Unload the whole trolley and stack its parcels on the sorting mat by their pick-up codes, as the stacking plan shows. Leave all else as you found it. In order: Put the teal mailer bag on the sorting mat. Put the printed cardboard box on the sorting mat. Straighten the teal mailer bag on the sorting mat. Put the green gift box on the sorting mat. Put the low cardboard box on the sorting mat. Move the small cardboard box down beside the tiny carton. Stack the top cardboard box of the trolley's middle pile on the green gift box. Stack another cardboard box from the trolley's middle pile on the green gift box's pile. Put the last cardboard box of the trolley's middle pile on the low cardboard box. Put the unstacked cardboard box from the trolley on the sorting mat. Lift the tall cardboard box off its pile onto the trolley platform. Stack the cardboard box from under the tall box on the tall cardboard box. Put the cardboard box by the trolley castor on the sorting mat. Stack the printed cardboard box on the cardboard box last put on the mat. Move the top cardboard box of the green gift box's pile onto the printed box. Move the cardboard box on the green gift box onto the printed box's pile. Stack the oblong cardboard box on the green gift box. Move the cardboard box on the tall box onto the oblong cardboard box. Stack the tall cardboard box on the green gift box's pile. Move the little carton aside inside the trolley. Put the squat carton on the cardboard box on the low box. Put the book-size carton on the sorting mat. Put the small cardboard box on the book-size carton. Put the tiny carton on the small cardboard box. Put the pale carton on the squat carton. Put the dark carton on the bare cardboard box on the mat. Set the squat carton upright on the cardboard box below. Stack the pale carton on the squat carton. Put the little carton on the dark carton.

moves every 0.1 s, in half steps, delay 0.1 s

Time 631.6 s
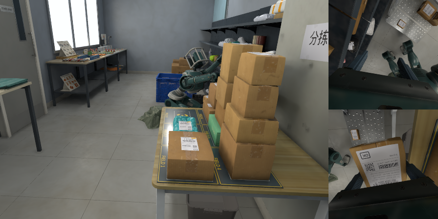C520 R607636695500600500513500401101e559605748 L684593827499600503403500474084e667567892

R500462500e500462500 L500462500e500462500
R500454500e502458501 L500454500e499460497
R500446500e504454502 L500448500e496458494
R500448500e504454502 L500450500e495458496
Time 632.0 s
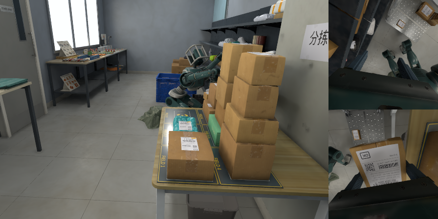C520 R606626695500600500513500401101e559596748 L684583827499600503403500474084e666559891

R500456500e500458500 L500456500e498458499
R502460501e498458499 L500460500e501458503
R500456500e500456500 L500458500e500458500
R500456500e500458500 L502458501e502458501
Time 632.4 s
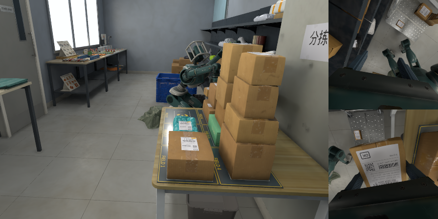C520 R607616695500600500513500401101e559586748 L684573827499600503403500474084e666549891

R499456502e498458499 L499460502e501458503
R500456500e500456500 L500458500e500458500
R500454500e502456501 L500454500e498458499
R502456501e500458500 L500458500e500458500
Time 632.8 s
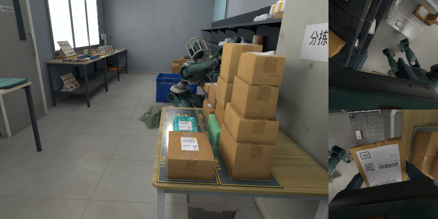C520 R606608695500600500513500401101e559579748 L684565827499600503403500474084e666542891

R500458500e500458500 L499458502e500458500
R500460500e498460499 L500460500e500458500
R500456500e500458500 L500458500e500458500
R500458500e498458499 L500460500e502458501
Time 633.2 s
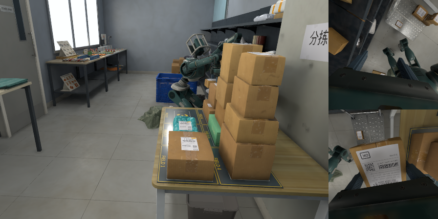C520 R607599695500600500513500401101e559570748 L684556827499600503403500474084e666533891

R500454500e500456500 L500456500e500458500
R500454500e500456500 L500456500e500458500
R499456502e500456500 L499458502e499458502
R499460502e498460499 L501462503e501460503
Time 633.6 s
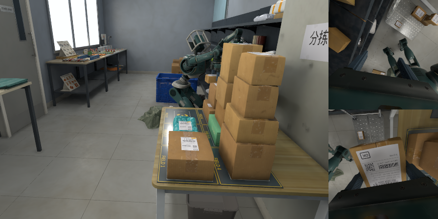C520 R606588695500600500513500401101e559559748 L684545827499600503403500474084e666521891

R500458500e500460500 L500460500e500460500
R500460500e500460500 L500460500e500460500
R500460500e500458500 L500460500e500460500
R500458500e500460500 L500460500e500460500
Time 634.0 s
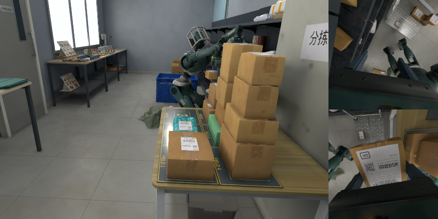C520 R606580695500600500513500401101e559550748 L684536827499600503403500474084e666512891

R500458500e500460500 L500462500e502460501
R500464500e496462498 L500466500e503458504
R500472500e494466499 L500474500e504462506
R500482500e496480500 L500484500e502476505
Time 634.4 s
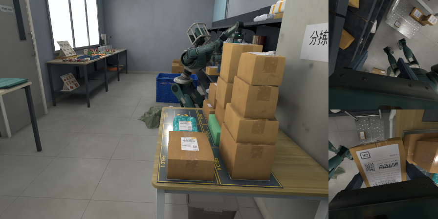C520 R607573695500600500513500401101e559543748 L684530827499600503403500474084e667506892

Re499492502 L500492500
hold
hold
hold
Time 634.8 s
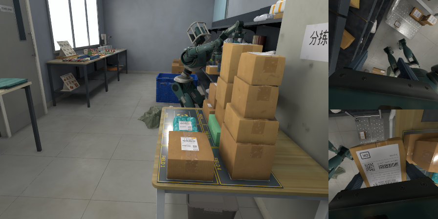C520 R607572695500600500513500401101e558541748 L684528827499600503403500474084e667503892

hold
hold
B498499503
B493498509
B486496516
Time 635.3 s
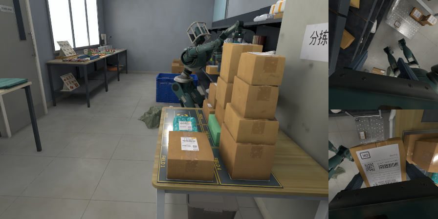C520 R608572695500600500514500401101e559541748 L683528828499600503404500473084e665503893

B480494523
B474491531
B469489538
B464487544
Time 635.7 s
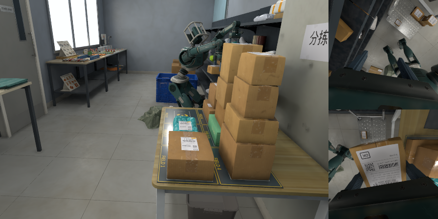C520 R612571700500600500522500402101e559541749 L678528838499600503406500466084e657503900

B458485551
B453483557
B450481562
B446480566
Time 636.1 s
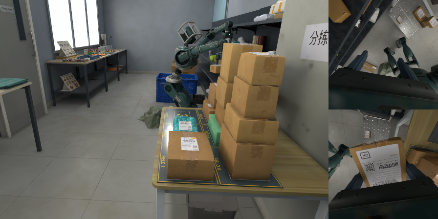C520 R621571713500600500539500408101e561541751 L660528861498600503414500449084e626503919

B443479570
B440477574
B438475577
B435474580
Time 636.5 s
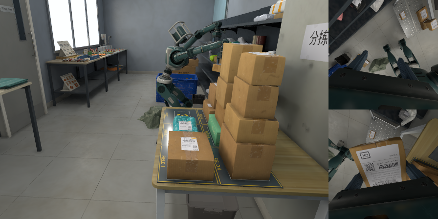C520 R629571728500600500556500417101e562541753 L638528881498600502425500434084e599503930

B433474582
B433474582
L500500500 B434474582
B433474583
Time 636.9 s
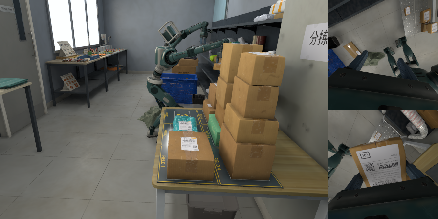C520 R634571751500600500577500437101e563541757 L600528901497600502447500415084e543503937

B434474582
B435475580
B437476577
B439477575
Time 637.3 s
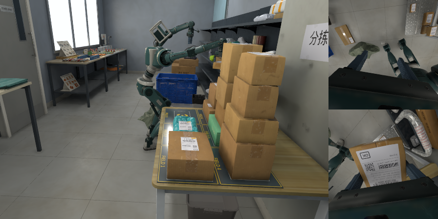C520 R633571769500600500589500455101e562541760 L568528908497600501466500406084e510503933

B441477573
B445478569
B449481563
B453483557
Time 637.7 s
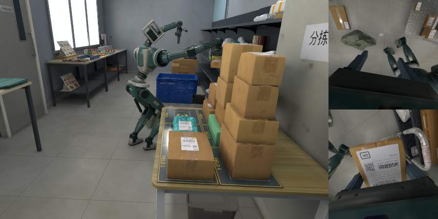C520 R629571787500600500597500475101e562541763 L535528909497600500488500401084e472503920

B458485551
B463487546
B467489540
B473491533
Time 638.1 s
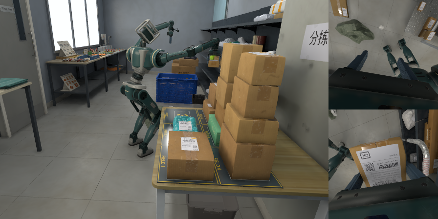C520 R623571800500600500600500491101e560541765 L510528905497600500504500400084e443503902

B479493525
B485495518
B491497511
B496499504
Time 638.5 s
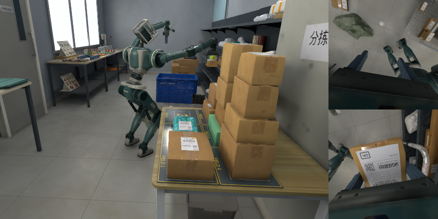C520 R620571804500600500600500497101e560541766 L502528902497600500510500400084e435503896

B497498501
B494496500
B489492500
B484489499
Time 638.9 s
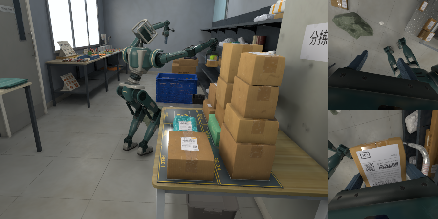C520 R620571802500600500600500497101e560541763 L501528899497600500510500401084e434503892

B480486500
B477483500
B473480500
B469478499
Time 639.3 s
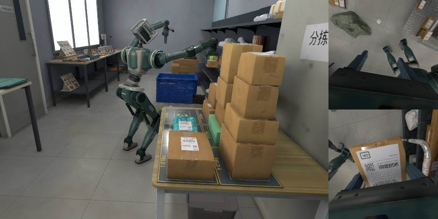C520 R618571790500600500600500497101e558541751 L500528887497600500510500401084e433503880

B465475500
B462472500
B459470500
B457470499
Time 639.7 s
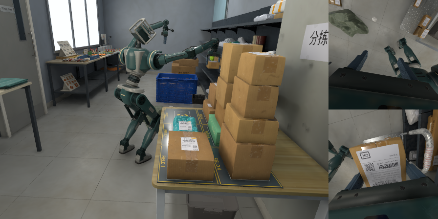C520 R617571769500600500600500497101e556541730 L498528866497600500510500401084e431503860

B453467499
B451465499
B449463500
B448463500
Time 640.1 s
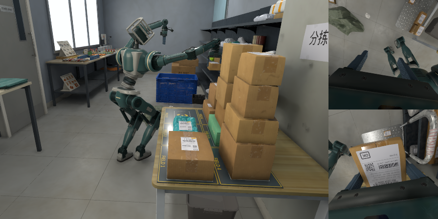C520 R614571743500600500600500497101e553541704 L496528840497600500510500400084e429503834

B448462499
B447462499
B447462499
B446461500
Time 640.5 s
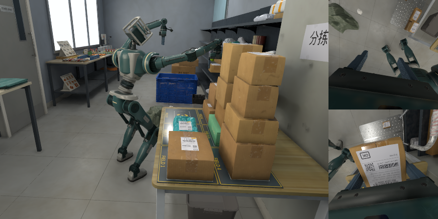C520 R611571714500600500600500497101e550541675 L493528812497600500510500400084e426503805

B446461500
B446461499
R498498499 B447462499
B449463499
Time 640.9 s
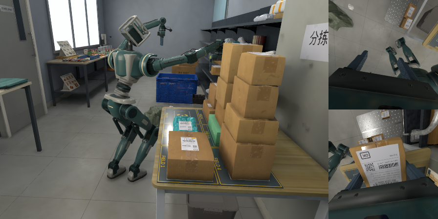C520 R608571684500600500600500497101e547541646 L490528782497600500509500400084e423503777

B450464500
B452466500
B454468499
B457469499
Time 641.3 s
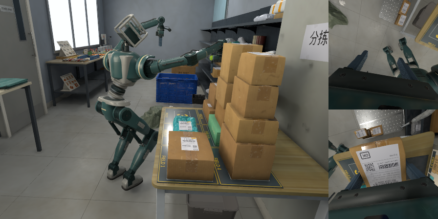C520 R604571658500600500600500497101e544541619 L487528756497600500509500400084e420503750

B460471500
B463473500
B465475499
B469478499
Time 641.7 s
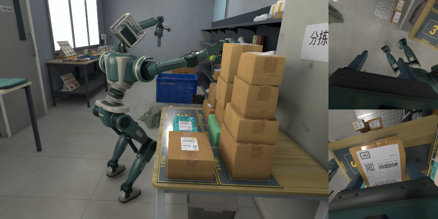C520 R602571637500600500600500496101e542541599 L485528735497600500509500400084e418503730

B473481500
B477483500
B481486500
B485489500
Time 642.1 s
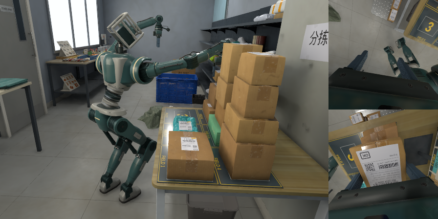C520 R601571625500600500600500496101e541541588 L484528724497600500509500400084e417503719

B489492500
B494496500
hold
hold
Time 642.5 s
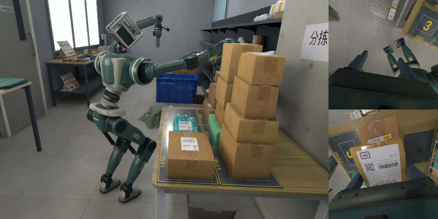C520 R600571620500600500600500496101e540541582 L483528719497600500509500400084e416503713

hold
hold
R500500500
R500504504
R503512508500498500500
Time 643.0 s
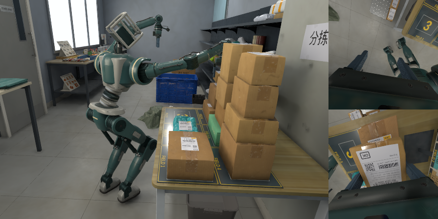C520 R601572621500600500600500496101e540541582 L483528719497600500509500400084e416503713

R505518509
R505522509500498500500
R501522507500498500500
R501522503
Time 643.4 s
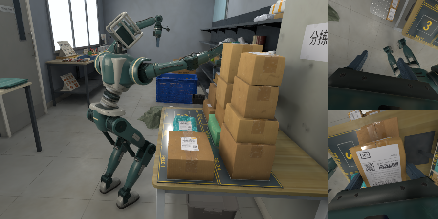C520 R601575622500600500600500498101e541542583 L483528719497600500509500400084e416503713

R500518500
R500516500
R499510502
R499506502
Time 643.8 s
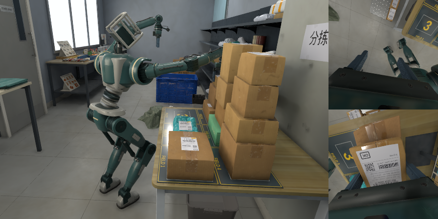C520 R601580623500600500600500498101e541544582 L483528719497600500509500400084e416503713

R500504500
hold
hold
R500500500
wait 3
R500500500500500500510
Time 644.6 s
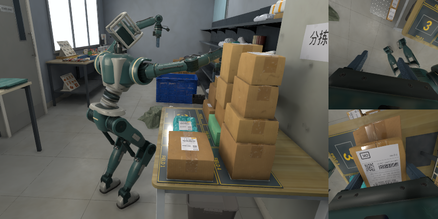C520 R601580623500600500600500498101e541544582 L483528719497600500509500400084e416503713

hold
hold
hold
R500496500
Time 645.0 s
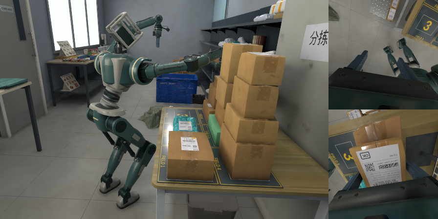C520 R601580623500600500600500498110e541544582 L483528719497600500509500400084e416503713

R500484500
R500468500
R498452499501502498500
R497446496500508496500
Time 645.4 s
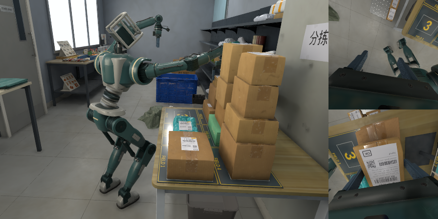C520 R601574623501600500600499498110e541542583 L483528719497600500509500400084e416503713

R494450495500516496500
R492462494501522494500
R489474490500528491500
R487484489501532489500
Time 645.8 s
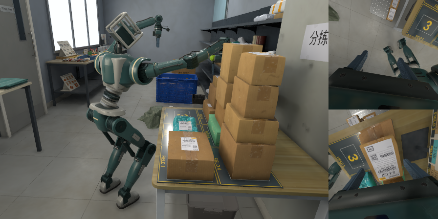C520 R600566622505600500599495485110e540540583 L483528719497600500509500400084e416503713

R487490489501534489500
R487492489501534489500
R488490488501534489500
R486490487501534489500e491498473
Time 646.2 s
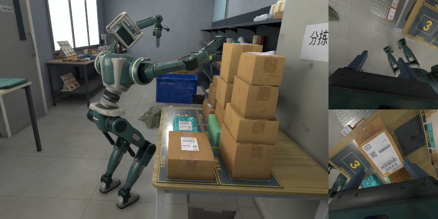C520 R597563619515599498589486457110e538541574 L483528719497600500509500400084e416503713

R486490487501534489500
R487490489501532489500
R488490488501534489500
R486490487501534489500
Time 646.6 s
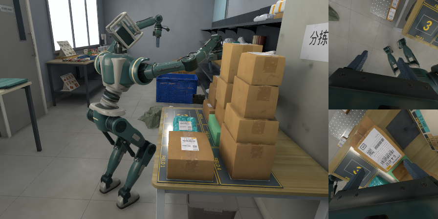C520 R594561617521598494576480438110e537541571 L483528719497600500509500400084e416503713

R485490486501534489500
R486490487501534489500
R486490489501534489500
R486490487501534489500
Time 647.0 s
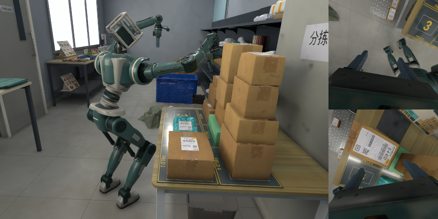C520 R591559614528595489555475421110e536542567 L483528719497600500509500400084e416503713

R486490487501534489500e492488489
R486490487501532489500e490480489
R486488489501532489500e489476490
R486490487500532491500e487476489
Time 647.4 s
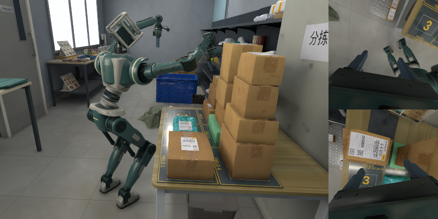C520 R588556610532593481528471408110e534539564 L483528719497600500509500400084e416503713

R487490489500530491500e488478492
R489492490501524494500e490484493
R492496494500518496500e493486497
R495498496500512496500e495490497
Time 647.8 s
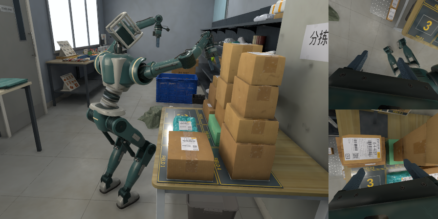C520 R586554608533591475510470405110e532536563 L483528719497600500509500400084e416503713

R496498498
hold
R500500500
hold
B499501498
